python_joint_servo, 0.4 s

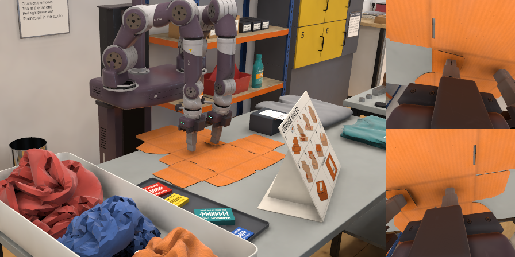R joints -29 27 38 113 0 2 29, 300 -54 25, 0 0 -100, 1 -100 0, 0. L joints -22 38 23 116 18 12 5, 303 75 23, -16 0 -99, 0 -100 0, 0. Torso joints 717. Base. Camera 1484 -1306 731, -64 68 -34, 72 69 3
right.servo_j([-0.511, 0.473, 0.659, 1.971, -0.007, 0.042, 0.503])
right.gripper.move(0.000)
left.servo_j([-0.387, 0.666, 0.395, 2.031, 0.311, 0.211, 0.081])
left.gripper.move(0.000)
torso.move(0.717)
base.move(0.000, 0.000, 0.000)

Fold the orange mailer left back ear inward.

right.servo_j([-0.209, 0.375, 0.714, 1.985, 0.113, 0.148, 0.083])
left.servo_j([-0.387, 0.674, 0.392, 2.026, 0.299, 0.212, 0.093])
left.gripper.move(0.005)
torso.move(0.712)
